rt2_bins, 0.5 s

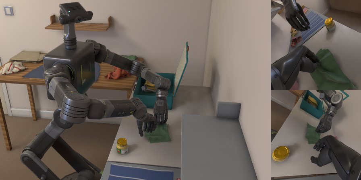R 419 -152 133, 0 0 -100, 27 96 0, 28, tips 15 25 124, 21 69 125, 4 69 125, -13 69 122, -27 71 109. L 458 41 72, 0 0 -100, -7 100 0, 0, tips 16 -39 124, 21 -52 126, 4 -50 126, -12 -47 122, -28 -49 109. Base. Camera 644 -1337 951, -20 88 -44, 98 22 0

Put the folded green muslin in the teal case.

0 128 128 128 128 128 128 181 128 128 128 128 128 128 128 128 128 128 128 128 128 128 128 128 128 173 128 128 128 254 128 128 128 128 128 128 128 128 128 128 128 128 128 128 128 128 128 128
